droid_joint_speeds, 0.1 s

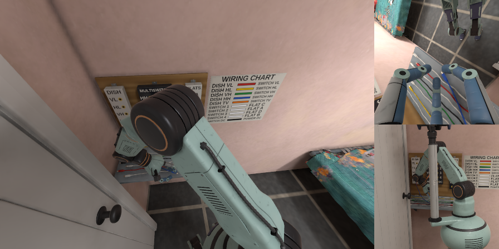R joints -33 34 104 -25 73 -16, 340 124 942, -25 -58 -77, 33 70 -64, 25, tips 0 -21 146, 18 10 146, -18 10 147. Torso joints 288. Base. Head -25 43. Camera 47 175 1544, 66 -31 -69, -42 -91 0

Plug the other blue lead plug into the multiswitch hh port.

[0.01, 0.14, -0.05, 0.05, 0.04, 0.14, 0.82, 0.000, 0.000, 0.000, 0.000, 0.000, 0.000, 0.000, 0.000, 0.000, 0.000, 0.000, 0.000, 0.00, 0.00, 0.00]
